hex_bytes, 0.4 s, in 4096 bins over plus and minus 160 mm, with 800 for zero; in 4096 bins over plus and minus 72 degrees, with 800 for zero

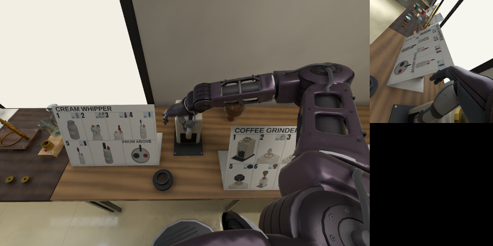R -37 469 364, -1 100 0, -89 0 45, 74, tips 12 -4 105, 20 82 106, 5 83 105, -8 34 55, -18 33 50. Base. Head -22 51. Camera 703, 0 78 63, 100 0 0

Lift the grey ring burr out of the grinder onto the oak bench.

4E08366128027F69AF137800800800800800800800800800800800800800800800800800800800800
